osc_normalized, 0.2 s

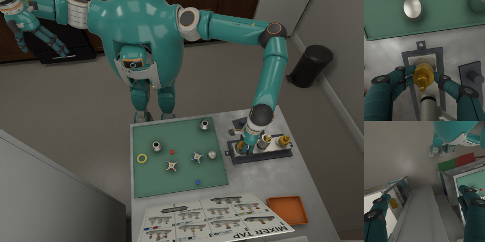R 289 -247 389, 0 0 -100, 0 100 0, 126, tips 0 -75 146, 12 74 147, -12 74 147. L 416 508 75, 0 0 -100, -100 -9 0, 30, tips 0 24 145, 12 -24 147, -12 -23 146. Base. Camera 795 306 877, -50 -7 -86, -13 99 -1

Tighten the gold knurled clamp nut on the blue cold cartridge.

[0.000, 0.000, 0.000, 0.000, 0.000, 0.000, -1.00, 0.000, 0.000, 0.000, 0.000, 0.000, 0.000, 0.000, 0.000, 0.000, -0.002, 0.001, -0.002, 0.000, 0.001, 0.101, 0.52, 0.000, 0.109, 0.038, 0.000, -0.094, 0.026, 0.000, -0.091, 0.026, 0.000, 0.000, 0.000]
